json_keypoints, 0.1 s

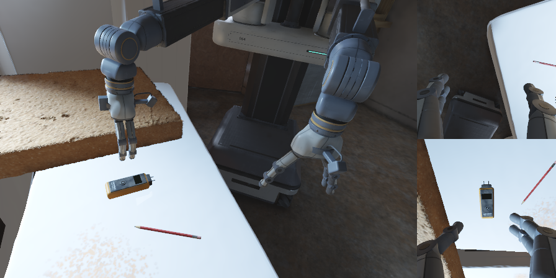R 699 -340 543, 5 -4 -100, 70 72 0, 81, tips 0 -50 146, 12 48 147, -12 48 147. L 686 98 567, 0 0 -100, 34 -94 0, 126, tips 0 75 145, 12 -74 147, -12 -74 147. Camera 1096 -20 923, -79 -19 -58, -31 95 11
{"right": {"points": [693.5, -334.4, 662.9, 663.8, -375.9, 543.0, 734.6, -303.6, 543.2], "thumb": [0.0, -49.9, 145.7], "index": [11.5, 48.4, 147.0], "middle": [-11.5, 48.4, 147.0]}, "left": {"points": [686.1, 98.3, 687.3, 710.1, 29.4, 567.3, 661.0, 167.0, 567.3], "thumb": [0.0, 75.1, 145.4], "index": [11.5, -74.1, 146.5], "middle": [-11.5, -74.1, 146.5]}}

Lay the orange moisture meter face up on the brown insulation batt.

{"right": {"points": [693.1, -334.7, 642.3, 663.3, -376.3, 522.4, 734.3, -303.6, 522.6], "thumb": [0.0, -50.0, 145.6], "index": [11.5, 48.7, 147.0], "middle": [-11.5, 48.7, 147.0]}, "left": {"points": [686.7, 98.1, 666.8, 710.7, 29.2, 546.8, 661.6, 166.8, 546.9]}}
